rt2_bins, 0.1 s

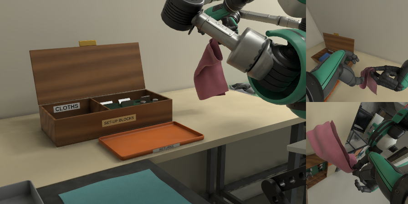R 539 9 295, -1 97 -22, -88 -11 -46, 0, tips 15 39 126, 25 50 126, 8 52 126, -10 43 56, -22 42 51. L 499 61 337, 46 -36 -81, -71 -69 -10, 54, tips 15 -12 124, 24 -81 125, 6 -81 125, -10 -40 66, -21 -39 59. Base. Camera -514 946 434, 82 -50 -27, -52 -85 -1

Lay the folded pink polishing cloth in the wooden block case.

0 128 128 128 128 128 128 255 128 128 128 128 128 128 128 128 128 128 128 128 128 128 128 127 126 126 125 128 135 113 128 128 128 128 128 128 128 128 128 128 128 128 128 128 128 128 128 128
